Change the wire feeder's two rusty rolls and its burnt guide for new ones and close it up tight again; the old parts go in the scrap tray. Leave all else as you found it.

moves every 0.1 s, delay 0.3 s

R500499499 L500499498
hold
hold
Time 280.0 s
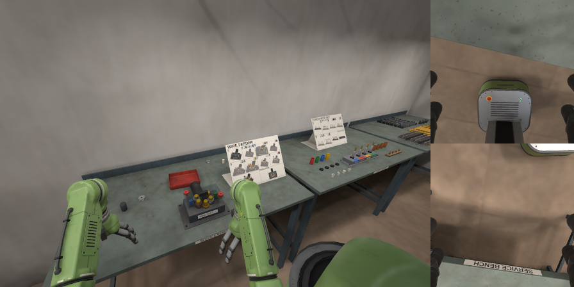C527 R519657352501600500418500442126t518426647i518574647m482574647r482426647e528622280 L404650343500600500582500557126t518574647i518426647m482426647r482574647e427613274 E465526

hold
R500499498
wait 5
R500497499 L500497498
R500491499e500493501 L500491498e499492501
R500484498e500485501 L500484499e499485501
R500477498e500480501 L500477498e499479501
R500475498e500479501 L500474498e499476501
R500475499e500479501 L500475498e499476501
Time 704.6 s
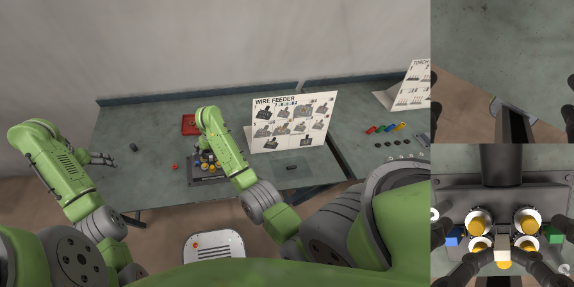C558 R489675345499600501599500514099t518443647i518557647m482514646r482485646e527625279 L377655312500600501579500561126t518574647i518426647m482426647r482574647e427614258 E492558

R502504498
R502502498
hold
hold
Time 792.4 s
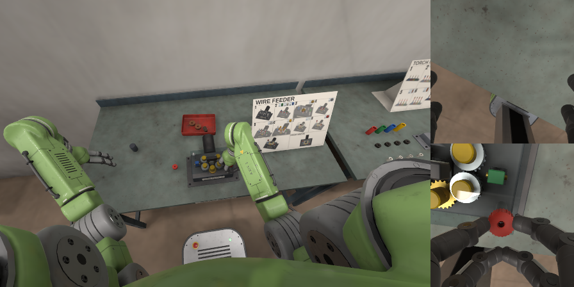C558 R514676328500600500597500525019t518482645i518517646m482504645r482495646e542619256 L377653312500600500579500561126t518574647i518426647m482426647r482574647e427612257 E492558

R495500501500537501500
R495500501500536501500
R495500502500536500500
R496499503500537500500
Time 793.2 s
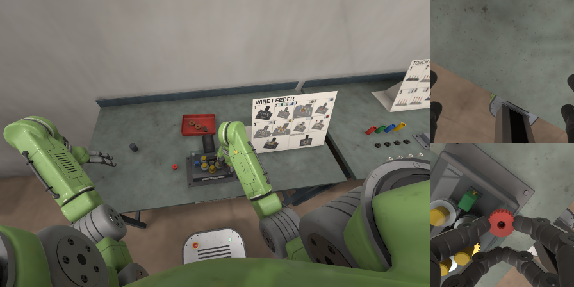C558 R509676330500600501566500425019t518482645i518517646m482504645r482495646e540624259 L377653312500600500579500561126t518574647i518426647m482426647r482574647e427613258 E492558

R499499505500537500500
R500498505501536500500
R501498505501536500500
R502499505500536500500
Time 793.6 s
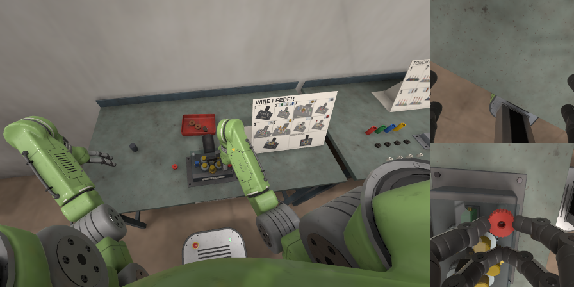C558 R508676332501600500517500401019t518482645i518517646m482504645r482495646e539627262 L377653312500600500579500561126t518574647i518426647m482426647r482574647e427613258 E492558

R502499505500536500500
R503500505500536500500
R504500505500537500500
R504500504500537500500
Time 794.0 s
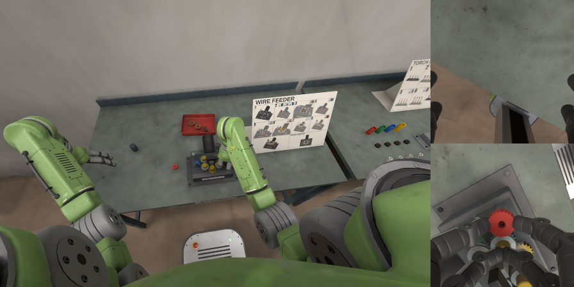C558 R509676334501600500463500407019t518482645i518517646m482504645r482495646e538629264 L377653312500600500579500561126t518574647i518426647m482426647r482574647e427612257 E492558

R504499503501536500500
R505499503500536500500
R505499502500536500500
R505499501500536500500
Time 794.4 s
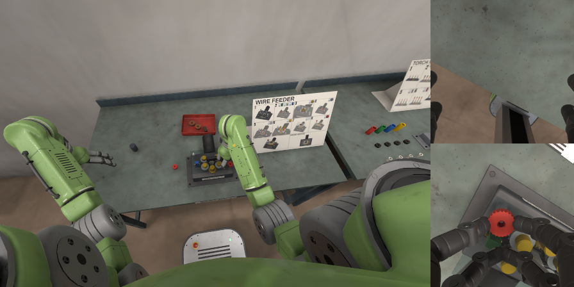C558 R510676336501600499420500440019t518482645i518517646m482504645r482495646e537632267 L377653312500600500579500561126t518574647i518426647m482426647r482574647e427613258 E492558

R506499500500537500500
R506499499500537500500
R506499499500536500500
R506499498500536500500
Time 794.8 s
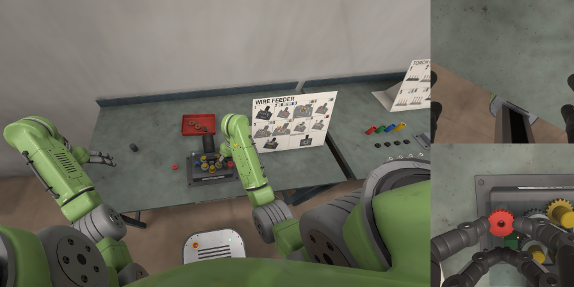C558 R512676337500600499400500490019t518482645i518517646m482504645r482495646e538634267 L377653312500600500579500561126t518574647i518426647m482426647r482574647e427613258 E492558

R506499497500537500500
R506499497500537500500
R505499496500536500500e501500498
R504499495500536500500
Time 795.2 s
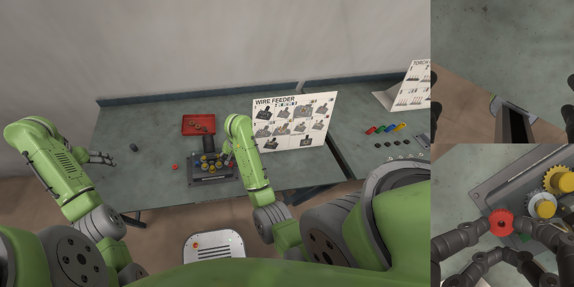C558 R515676336500600499410500544019t518482645i518517646m482504645r482495646e538636267 L377653312500600500579500561126t518574647i518426647m482426647r482574647e427612258 E492558

R503499495500537500500
R503499494500537500500e501498496
R502499494500535500500
R501499495500529500500
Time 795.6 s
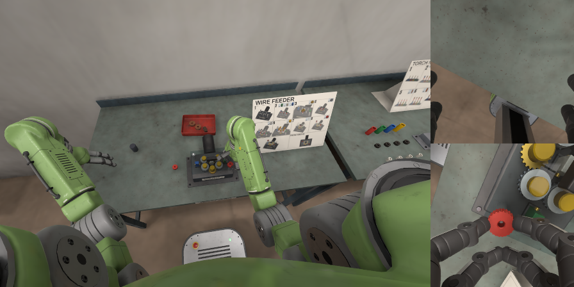C558 R516677335499600499446500584019t518482645i518517646m482504645r482495646e539638265 L377654312500600500579500561126t518574647i518426647m482426647r482574647e427613258 E492558

R501499496500521500500
R500499497500511500500
R500499499
hold
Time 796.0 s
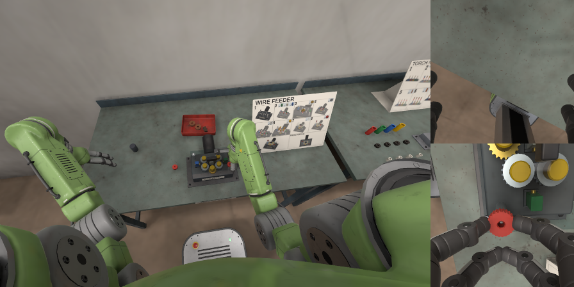C558 R517677333499600500491500600019t518482645i518517646m482504645r482495646e540638263 L377654312500600500579500561126t518574647i518426647m482426647r482574647e427613258 E492558

hold
Rt500518492i500473487m500474484r500527483
Rt500499500i500499500m500499500r500501500
Ri500501500m500501500r500499500
Rt500499500i500501500m500501500r500499500
Rt500499499i500501499m500501499r500499499
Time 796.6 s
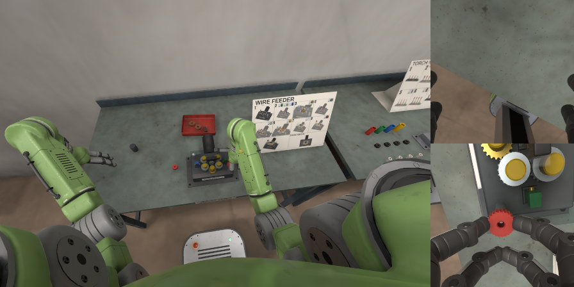C558 R517677333500600500497500600020t518481645i518517646m482505646r482495646e540639263 L377654312500600500579500561126t518574647i518426647m482426647r482574647e427613258 E492558

Ri500502499m500501499r500499499
Rt500491500i500509500m500512500r500488500
Rt500491501i500509501m500518501r500483500
Ri500505501r500484500
Rt501499501i500500501
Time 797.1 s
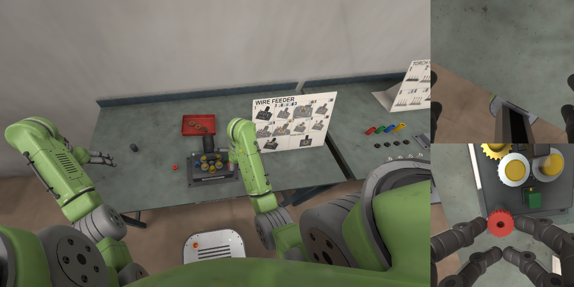C558 R517677333499600500497500600026t518478645i518520645m482508646r482492646e540639263 L377654312500600500579500561126t518574647i518426647m482426647r482574647e427613257 E492558

Rt501502501
R501499499t500504500i500499500
R501499499500496500500t500504500e500493500
R500499500500489500500
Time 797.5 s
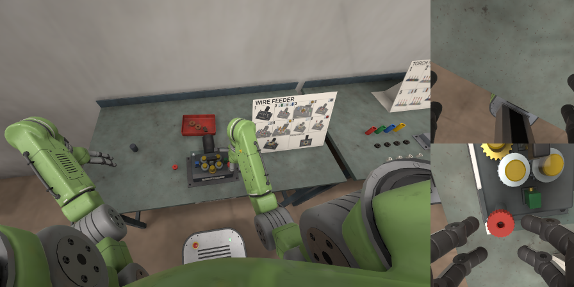C558 R517677333499600500497500600041t518470646i518527647m482525647r482475646e540639263 L377654312500600500579500561126t518574647i518426647m482426647r482574647e427613257 E492558

R500499502500480500500t500501500
R500499504500471500500
R500500505500465501500
R499500505500464501500
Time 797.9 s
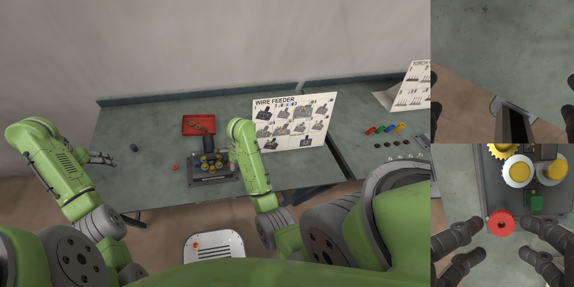C558 R517676333500600499485501599036t518474646i518526647m482525647r482474646e540637263 L377654312500600500579500561126t518574647i518426647m482426647r482574647e427613257 E492558

R498499504500463500500
R497499503500463500500
R496499502501464500500
R495499501501464500500
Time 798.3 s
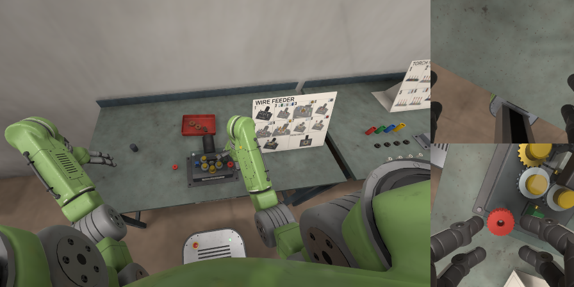C558 R516677335499600499438501579036t518474646i518526647m482525647r482474646e539635265 L377654312500600500579500561126t518574647i518426647m482426647r482574647e427613257 E492558

R496499501500464500500
R496499501500464500500
R495499500500463500500
R495500499500464500500e499492500
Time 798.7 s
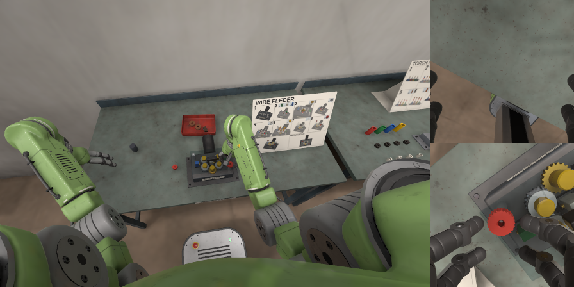C558 R514676336500600499406501535036t518474646i518526647m482525647r482474646e539633266 L377654312500600500579500561126t518574647i518426647m482426647r482574647e427613257 E492558

R496500498500464500500
R496500497500464501500
R496500496500464501500
R496499496500463500500
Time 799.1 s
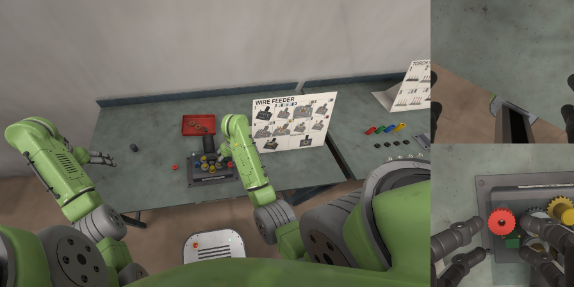C558 R512676337501600499402501481036t518474646i518526647m482525647r482474646e538630266 L377654312500600500579500561126t518574647i518426647m482426647r482574647e427613257 E492558

R496499496500463500500
R497500495500464500500
R498500495501464500500
R498499494500464500500
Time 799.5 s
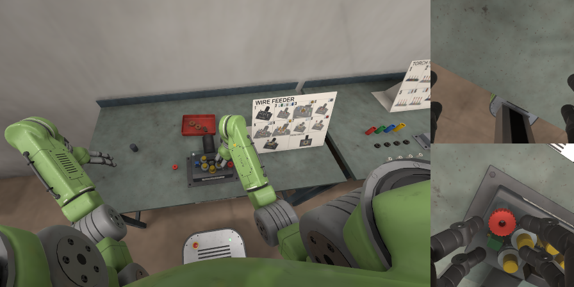C558 R510676336501600499427500432036t518474646i518526647m482525647r482474646e538628266 L377654312500600500579500561126t518574647i518426647m482426647r482574647e427613257 E492558

R499500494500464500500
R500499494500463501500
R501499493500463501500
R502499493500464500500
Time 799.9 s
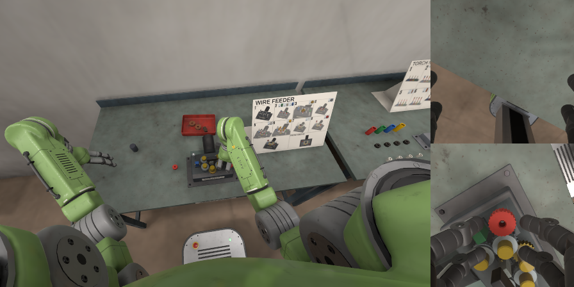C558 R509676334501600500473500404036t518474646i518526647m482525647r482474646e538626264 L377654312500600500579500561126t518574647i518426647m482426647r482574647e427613257 E492558

R502499494500464500500
R502500494500464500500
R503500494500464500500
R504500494500464500500
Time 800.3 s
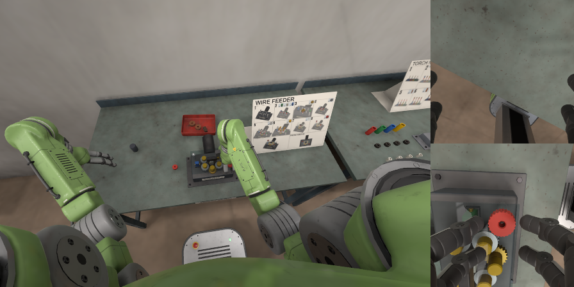C558 R509676332501600500528500404036t518474646i518526647m482525647r482474646e539624262 L377654312500600500579500561126t518574647i518426647m482426647r482574647e427613257 E492558

R505500495500463500500
R505500495500463500500
R505500496500464500500
R506500496500464500500
